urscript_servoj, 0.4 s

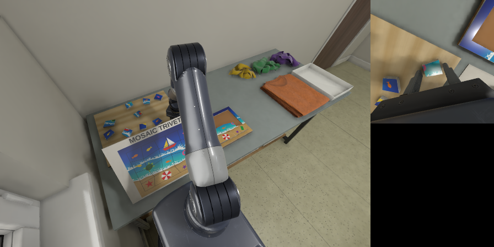R joints 15 59 82 0 38 33, 529 -121 833, 0 0 -100, -74 -68 0, 55. Torso joints 572. Base. Head -29 53. Camera 7 117 1590, 53 -29 -80, -48 -88 0
servoj([0.2551, 1.0356, 1.4352, 0.0048, 0.6683, 0.5704])
rq_move(128)
set_torso([0.572])
set_base([0.000, 0.000, 0.0000])
set_head([-0.5035, 0.9208])

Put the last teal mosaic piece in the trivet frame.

servoj([0.2546, 1.0440, 1.4311, 0.0043, 0.6632, 0.5801])
rq_move(165)
set_base([0.000, 0.000, -0.0003])
